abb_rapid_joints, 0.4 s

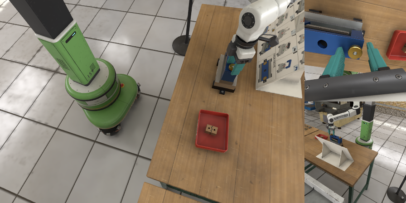R joints -46 79 103 78 -81 -75 118, 856 39 979, 0 0 -100, 48 -88 0, 50. Torso joints 568. Base. Camera 811 -501 1561, -28 40 -87, 90 43 -8
MoveAbsJ [-46.5,79.1,102.7,78.0,-81.5,-75.5,117.6], vmax, fine, tool0;
g_MoveTo 49.6;
Set_torso [568.0];
Set_base [0.0,0.0,0.0];

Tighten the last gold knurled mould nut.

MoveAbsJ [-52.0,84.8,99.6,84.6,-85.4,-79.8,109.3], vmax, fine, tool0;
g_MoveTo 89.6;
